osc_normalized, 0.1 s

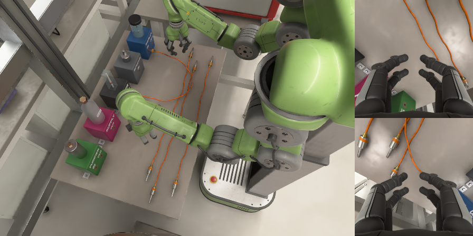R 453 -264 73, 1 0 -100, 79 61 1, 24, tips 19 -20 147, 18 20 147, -18 20 147, -18 -20 147. L 455 167 73, 2 -2 -100, -79 62 -3, 24, tips 18 20 147, 18 -20 147, -18 -19 146, -18 19 147. Base. Camera 181 453 962, 18 -39 -90, -95 -30 -6

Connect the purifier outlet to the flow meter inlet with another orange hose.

[-0.051, -0.013, -0.019, 0.002, 0.005, -0.116, 0.61, 0.000, 0.000, 0.000, 0.000, 0.000, 0.000, 0.000, 0.000, 0.000, 0.000, 0.000, 0.000, -0.052, 0.106, -0.018, 0.001, 0.007, 0.116, 0.62, 0.000, 0.000, 0.000, 0.000, 0.000, 0.000, 0.000, 0.000, 0.000, 0.000, 0.000, 0.000, 0.000, 0.000, 0.000]
